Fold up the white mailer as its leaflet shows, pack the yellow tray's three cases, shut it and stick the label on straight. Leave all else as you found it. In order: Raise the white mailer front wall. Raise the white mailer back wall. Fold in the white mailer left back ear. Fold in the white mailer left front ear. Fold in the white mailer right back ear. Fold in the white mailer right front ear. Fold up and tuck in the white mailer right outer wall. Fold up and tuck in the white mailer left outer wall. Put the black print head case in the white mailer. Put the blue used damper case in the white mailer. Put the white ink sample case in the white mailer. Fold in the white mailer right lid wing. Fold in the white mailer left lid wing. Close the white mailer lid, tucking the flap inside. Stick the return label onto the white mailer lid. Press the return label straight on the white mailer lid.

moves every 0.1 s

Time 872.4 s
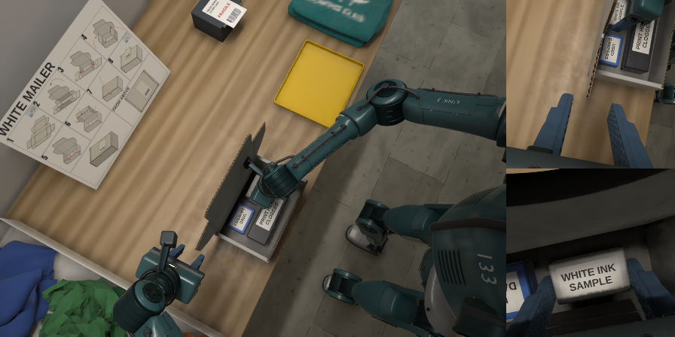C575 R501752301477597512545500589069e575690337 L466697253518591538590500456036e509641179

hold
R500500500500500500510
R500500500500500500509
hold
hold
R501487499
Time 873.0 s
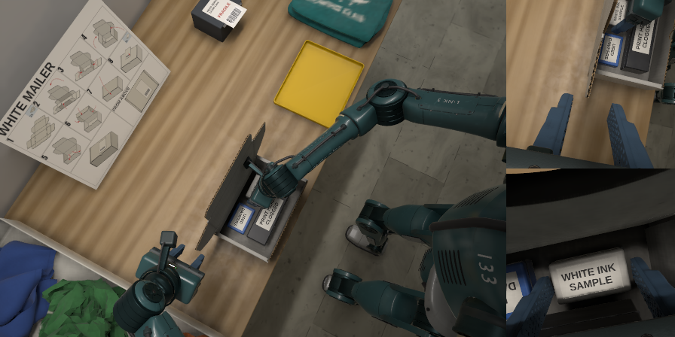C575 R501752301477597512545500589078e575690337 L466697253518591538590500456036e509641179

R504464498e496485510
R513451493e497482515
R527457485500498500500
R535469493498493502500
R536477515495485504500
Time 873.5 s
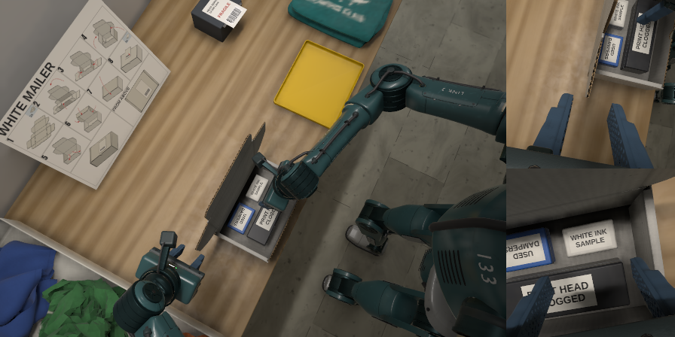C575 R511732297474596510541502591078e576684346 L466697253518591538590500456036e509641179

R534482536493479506500
R534484546492475507500
R530484546491473508500
R523482545490472509500e566479542
R513480542489471510500
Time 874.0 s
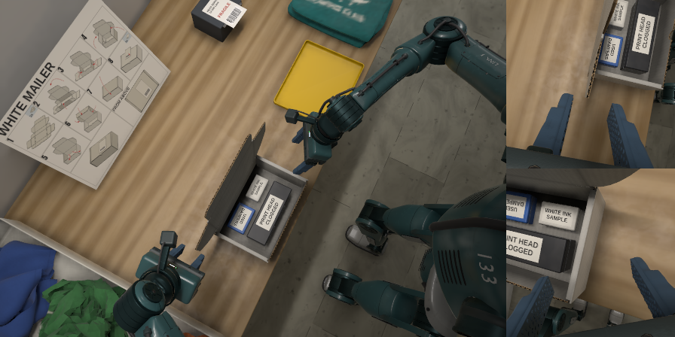C575 R526723318463591482496518598078e607678372 L466697253518591538590500456036e509641178

R503477540489470511500
R496476537489469513500
R491476534489469514500
R487477529490469516500
R480479520492470520500
